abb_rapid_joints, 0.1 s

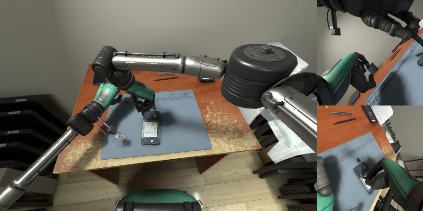R joints 92 -3 -95 73 77 -111 142, 445 65 845, -24 11 -97, 33 -93 -18, 0, tips 15 36 125, 21 47 122, 4 52 123, -9 33 67, -19 34 62. L joints 4 39 -20 109 -20 -3 45, 555 162 822, 74 -24 -63, -53 37 -76, 11, tips 17 -29 106, 18 -65 108, 7 -44 74, -10 -40 66, -21 -39 60. Torso joints 217. Base. Head 0 44. Camera 148 0 1258, 60 0 -80, 0 -100 0
T_ROB_R: MoveAbsJ [91.6,-3.2,-94.6,73.3,77.2,-111.3,142.3], vmax, fine, tool0;
T_ROB_R: g_MoveTo 0.0;
T_ROB_R: Set_thumb [15.0,36.1,124.8];
T_ROB_R: Set_index [21.0,47.0,121.9];
T_ROB_R: Set_middle [4.1,51.9,123.0];
T_ROB_R: Set_ring [-8.7,32.8,67.2];
T_ROB_R: Set_little [-19.5,33.8,62.2];
T_ROB_L: MoveAbsJ [4.2,38.7,-19.7,109.5,-19.6,-3.3,45.4], vmax, fine, tool0;
T_ROB_L: g_MoveTo 10.6;
T_ROB_L: Set_thumb [17.4,-28.6,106.3];
T_ROB_L: Set_index [17.8,-64.8,107.8];
T_ROB_L: Set_middle [6.5,-43.6,74.0];
T_ROB_L: Set_ring [-9.6,-40.0,65.9];
T_ROB_L: Set_little [-20.9,-39.2,59.7];
Set_torso [217.0];
Set_base [0.0,0.0,0.0];
Set_head [0.1,43.9];

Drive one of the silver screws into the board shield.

T_ROB_R: MoveAbsJ [92.1,-2.8,-94.8,74.5,76.7,-111.0,140.1], vmax, fine, tool0;
T_ROB_R: Set_thumb [14.8,41.0,123.5];
T_ROB_R: Set_index [20.8,45.9,120.9];
T_ROB_R: Set_middle [4.4,50.0,122.5];
T_ROB_R: Set_ring [-8.8,32.0,67.8];
T_ROB_R: Set_little [-19.0,33.4,62.5];
T_ROB_L: g_MoveTo 11.1;
T_ROB_L: Set_thumb [17.3,-28.0,106.5];
T_ROB_L: Set_index [18.0,-64.7,107.8];
T_ROB_L: Set_middle [6.5,-43.7,74.2];
T_ROB_L: Set_ring [-9.6,-40.0,65.8];
T_ROB_L: Set_little [-20.6,-39.3,59.8];
Set_base [0.0,0.1,0.0];
Set_head [0.2,43.9];
